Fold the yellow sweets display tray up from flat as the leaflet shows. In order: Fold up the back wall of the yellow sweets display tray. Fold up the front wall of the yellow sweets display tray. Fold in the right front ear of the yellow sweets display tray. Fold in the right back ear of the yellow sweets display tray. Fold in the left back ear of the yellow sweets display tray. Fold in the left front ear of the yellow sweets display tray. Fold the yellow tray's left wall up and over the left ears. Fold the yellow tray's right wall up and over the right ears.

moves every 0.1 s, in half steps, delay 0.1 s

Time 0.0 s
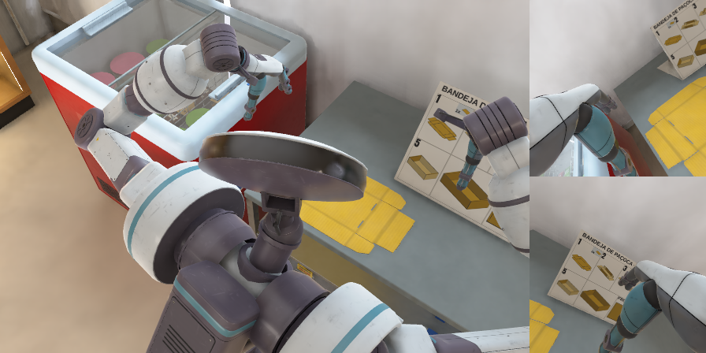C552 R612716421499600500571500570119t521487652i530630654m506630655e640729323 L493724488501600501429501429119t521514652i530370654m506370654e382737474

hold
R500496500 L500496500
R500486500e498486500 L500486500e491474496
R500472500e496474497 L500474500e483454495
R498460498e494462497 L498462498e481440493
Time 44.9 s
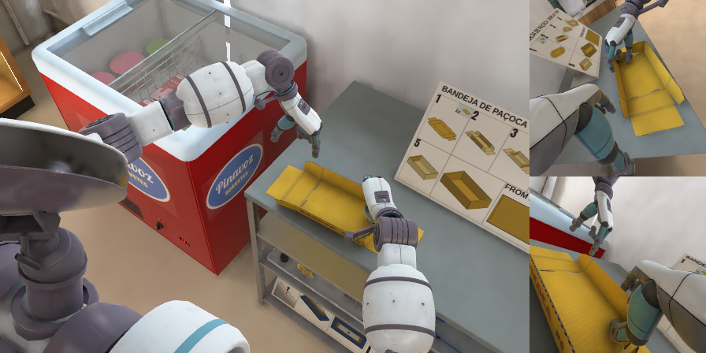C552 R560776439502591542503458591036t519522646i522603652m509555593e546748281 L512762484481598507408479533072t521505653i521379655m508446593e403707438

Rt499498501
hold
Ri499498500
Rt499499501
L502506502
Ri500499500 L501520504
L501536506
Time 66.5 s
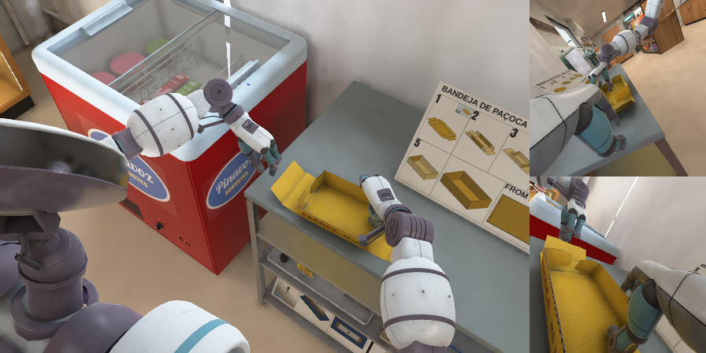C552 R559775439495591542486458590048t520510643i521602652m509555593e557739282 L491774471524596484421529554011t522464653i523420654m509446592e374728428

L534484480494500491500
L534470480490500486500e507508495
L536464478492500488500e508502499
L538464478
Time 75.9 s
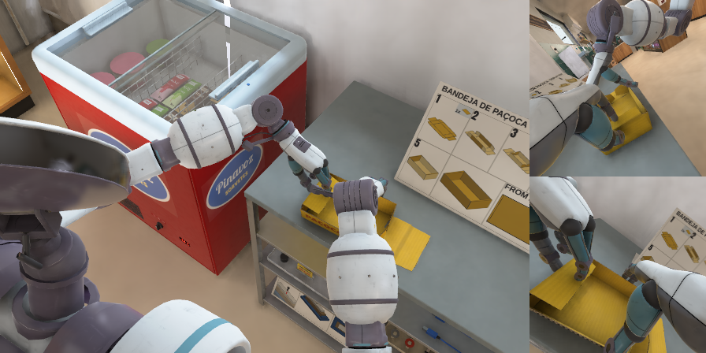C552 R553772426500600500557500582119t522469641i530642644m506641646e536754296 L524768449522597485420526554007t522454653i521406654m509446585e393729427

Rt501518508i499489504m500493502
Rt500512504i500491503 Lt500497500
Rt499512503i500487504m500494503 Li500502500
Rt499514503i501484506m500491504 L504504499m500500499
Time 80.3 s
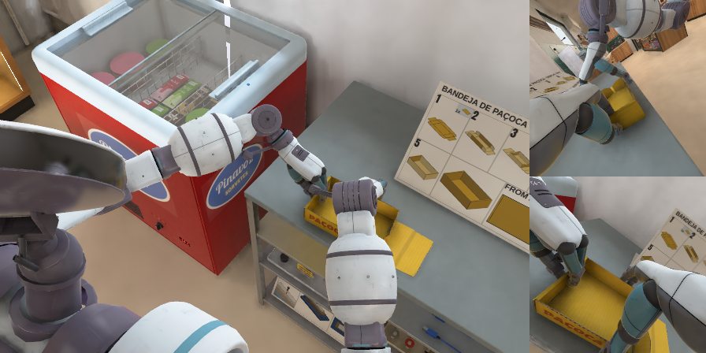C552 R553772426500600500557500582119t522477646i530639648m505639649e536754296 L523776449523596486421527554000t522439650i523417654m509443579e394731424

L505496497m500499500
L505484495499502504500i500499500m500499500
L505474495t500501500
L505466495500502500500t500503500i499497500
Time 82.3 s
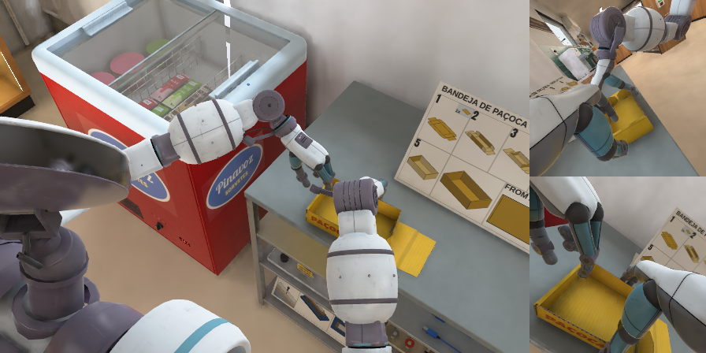C552 R553772426500600500557500582119t521475645i530641647m505641648e536754297 L524763447522596485421526555027t522474653i522408655m509446592e393726428

Rt499489492i500511491m500511491
Rt499494495
hold
Rt500499498
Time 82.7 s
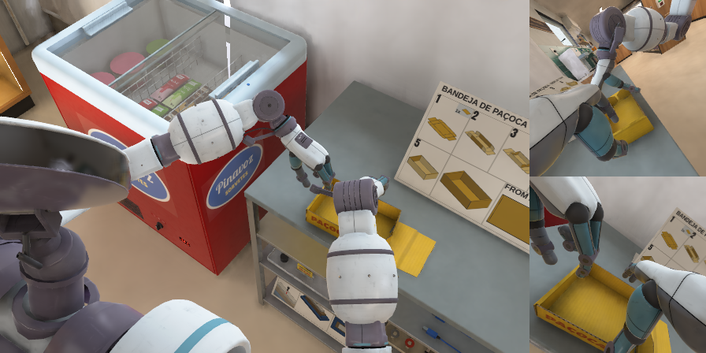C552 R553772426500600500557500582119t522464638i530653637m505654638e536754297 L524763447522596485421526555026t522474653i522410655m509446592e393726428

hold
R500492500
R502472498500498500500
R509456496500492500500
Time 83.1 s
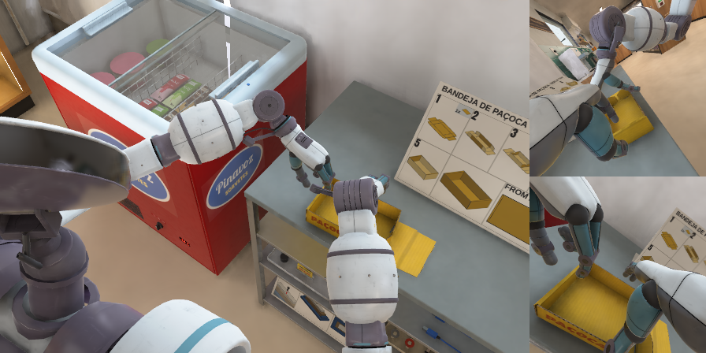C552 R553770426500600500557500582119t522462636i530653637m505654638e537754297 L524763447522596485421526555026t522474653i522410655m509446592e393726428

R521452487500482500500
R530462479500474500500
R530472479500472500500
R523482484500478500500
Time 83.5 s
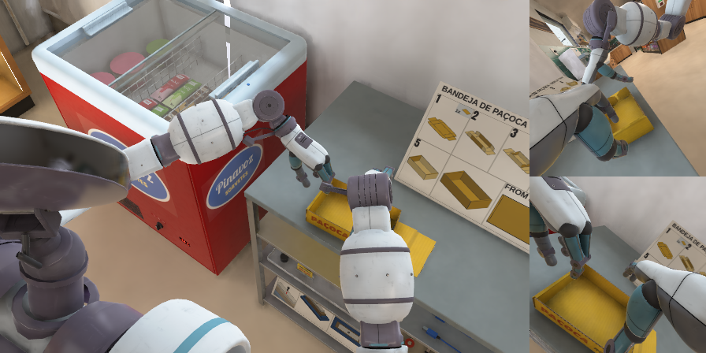C552 R558762423500600500543500590119t521462636i530653637m505654638e544749294 L525763447522596485421526555026t522474653i522410655m509446592e393726428

hold
hold
R500500500500500502500
hold
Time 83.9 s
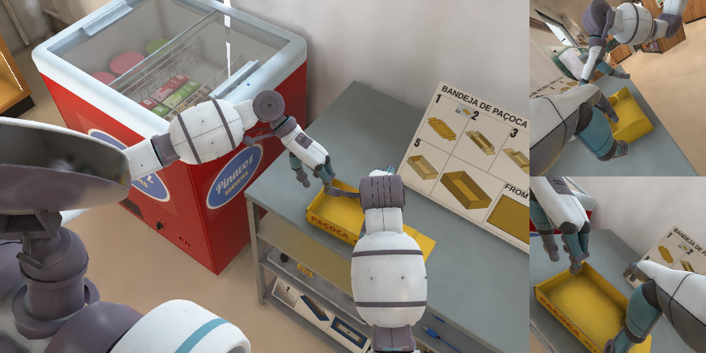C552 R559761422500600500539500592119t521462636i530653637m505654638e546747292 L524763447522596485421526555026t522474653i522410655m509446592e393726428

hold
hold
hold
hold
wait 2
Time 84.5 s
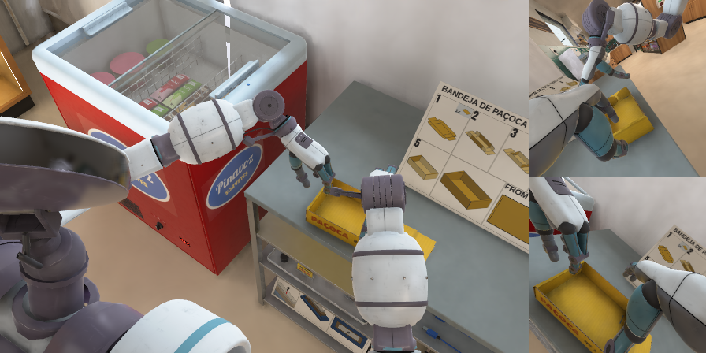C552 R559761422500600500539500592119t521462636i530653637m505654638e546747292 L524763447522597485421526555026t522474653i522410655m509446592e393726428

Rt500500501i499499501m500499500
Rt500504504i497495505m500486504
Rt501511509i494487511m500441501
Rt500518512i493481513m502412475
Rt499520511i494481511m503422458
Rt502514507i497487506m503457455
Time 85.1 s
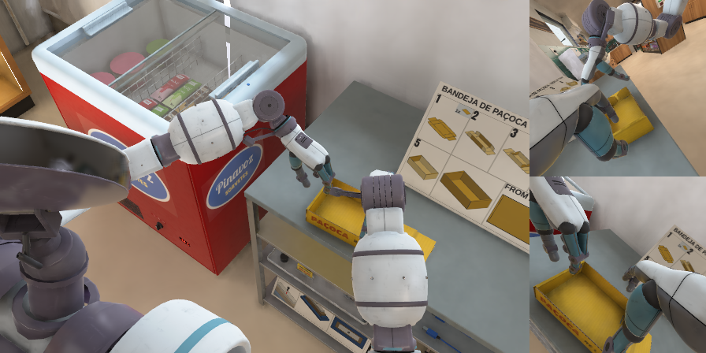C552 R559761422500600500539500592103t521479648i523636650m507568619e546747292 L524763447522596485421526555026t522474653i522410655m509446592e393726428

Rt503507504m502486475
Rt502502501
Rt498501500m500499497
Rt498501500
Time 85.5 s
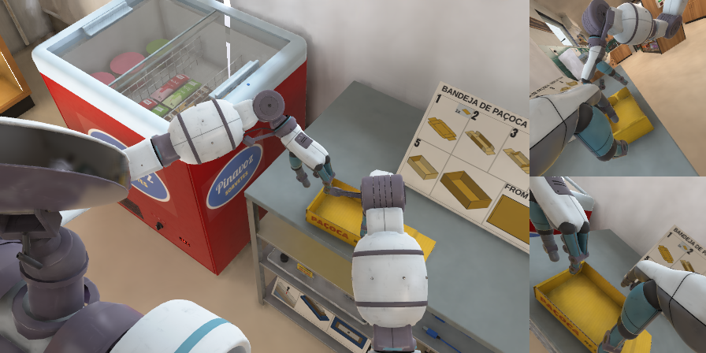C552 R559761422500600500539500592086t523485652i522629653m509555594e546747292 L524763447522596485421526555026t522474653i522410655m509446592e393726428

hold
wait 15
R505500497500492500500t500505502i500492502
R512500492500482500500t500508502i500488502
R523502484502472498500t500511501i500486501
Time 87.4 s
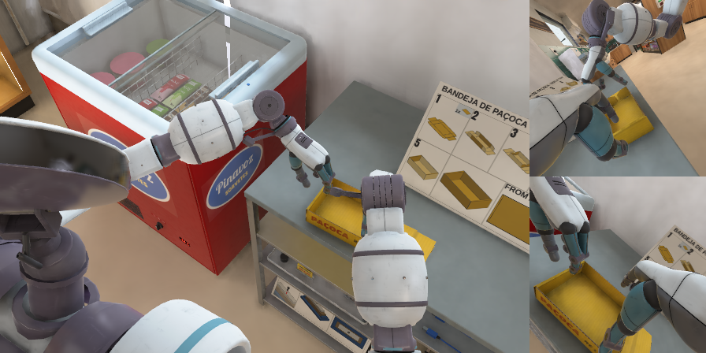C552 R560761422500600500534500594078t522490653i522622654m508554593e548746291 L524763447522596485421526555026t522474653i522410655m509446592e393726428

R530504479502464498500t500511500i500488500
R533504475504460501500t500509500i500490500
R535502476504460503500i500490500 L502498498
R533504475504460503500t500502498i500489494 L511488494503500505500
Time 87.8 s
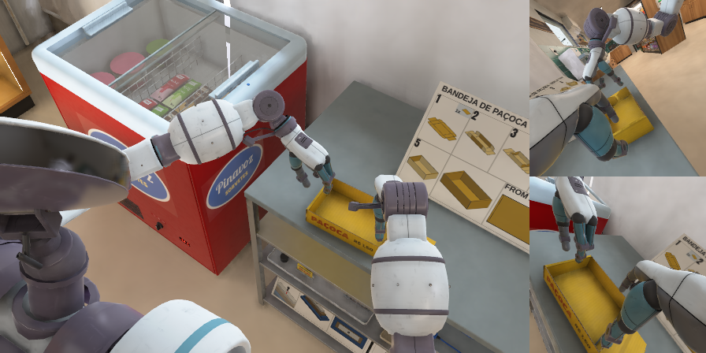C552 R565761418501600502512498599059t522502654i522610654m508554593e555741284 L525763447522596485421526555026t522474653i522410655m509446592e393726428

R535504476502460500500t500505499i501489488 L524478482506500509500
R533504477502460500500t499508500i502490484 L550478462511500516500
R534504478502460502500t500509498i503491486 L569490445516500523500
R534504478504460503500t500510493i501497492 L576504441518500526500
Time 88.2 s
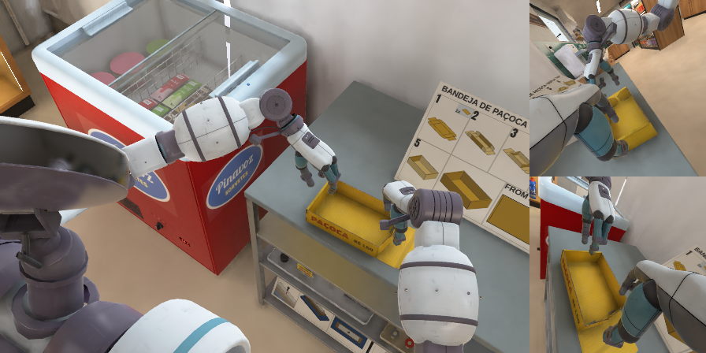C552 R571762413500600503483497599046t521508653i523594640m508554593e560735280 L531760442514599490419517556026t522474653i522410655m509446592e402722430

R535504476504460503500t502512485i501498497 L566514449516498523500
R533504475502460502500t502511482 L541532467511498516500
R533502477502458502500t501508489 L517546487
R532502479502458502500t500503502i501494498m500500498 L500564498
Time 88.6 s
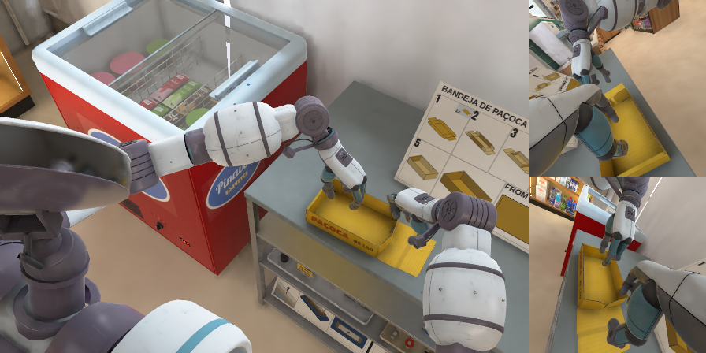C552 R578762408498600505457495590029t524523637i525591635m508554593e564730280 L541764434499600500417499556026t522474653i522410655m509446592e414719428

R532504479502460502500t500497503i500499500m500500499 L498568500
R532504479500460502500t501501496 L500560500e498518489
R533504477500460502500t500504496i500498500m500500499 L500546500
R532506479500462502500t500500496i500501500m500500501 L500524500
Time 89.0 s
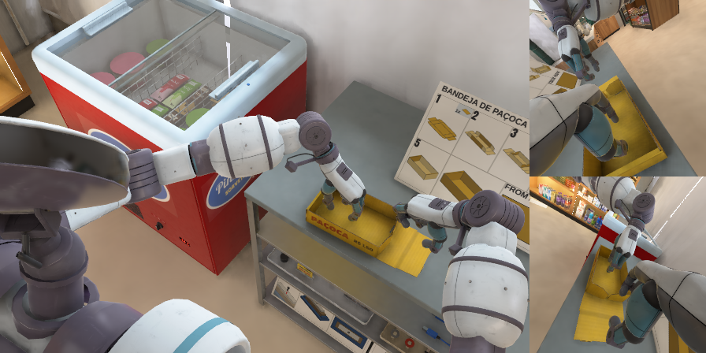C552 R585763403495600506430492571026t524525635i525589635m508554592e567727284 L542777434500600500417500556025t522474653i522411654m509446592e414723425

R530516481500464502500t500501498
R522548490500474500500 L498518502
R513576496498486500500 Li500498500
R504582499498494500500
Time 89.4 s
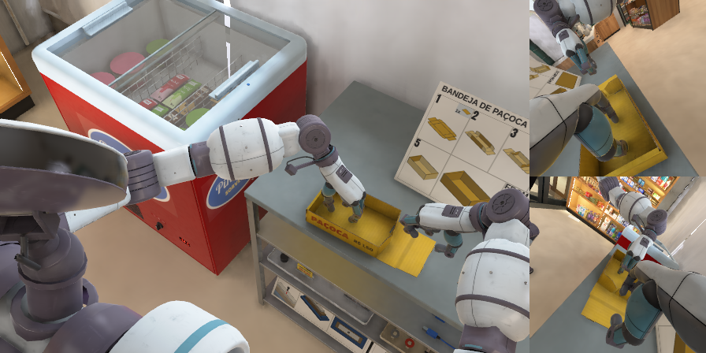C552 R589771400493600506418491557026t524526633i525590635m508554593e567726289 L542777434501600500417501556025t521474653i522411654m509446592e414723425

R504564501
R502536502 Lt500501500
Li499498501
Lt499500500
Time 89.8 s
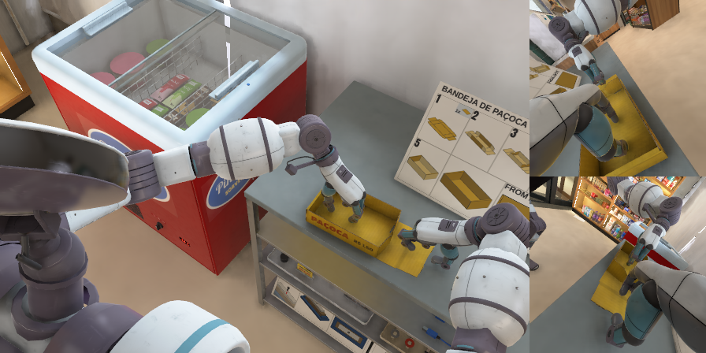C552 R589780400493600505418491556025t524526633i525590635m508554593e565729291 L542777434500600500417500556025t522474653i522411654m509446592e414723425

Lt500496500i500502500m500500499
Lt501492499i501506499m500501496
Lt500494499i500505499
Lt500496500i500503500m500500496
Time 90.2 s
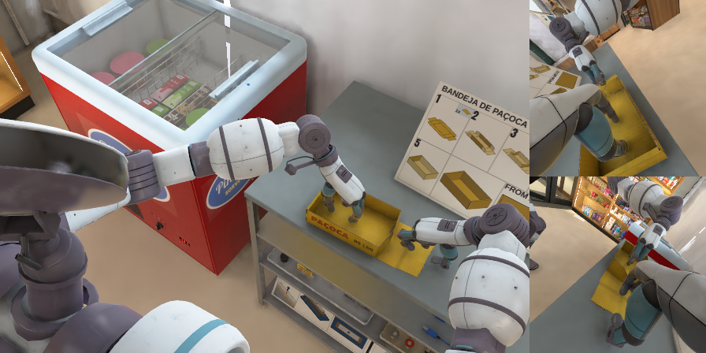C552 R589780400493600505418491556025t524526633i525590635m508554593e565729290 L542777434501600500417501556024t522473653i522411654m509446590e414723425

R504502503 Lt500499500i500502500m500500496
Li500501500
R504502503 Lt500501500m500500499
hold
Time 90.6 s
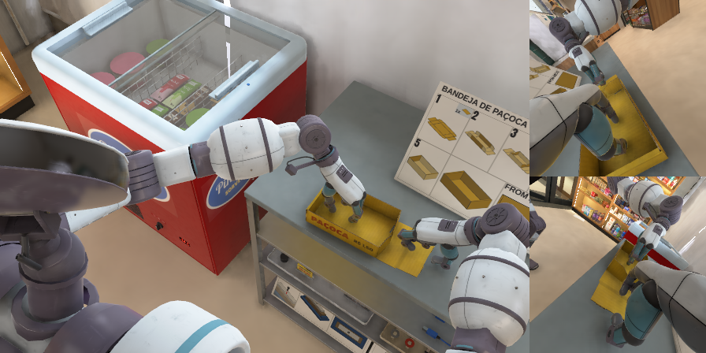C552 R590780400493600505418491556025t524526633i525590635m508554593e565729291 L542777434501600500417501556021t522470653i522411654m509446586e414723425

R502502502 Lt500502500i500500501m500500502
Lm500500503
R503506505
R505514505 Li500499500m500500502
R505520505 Lm500500502
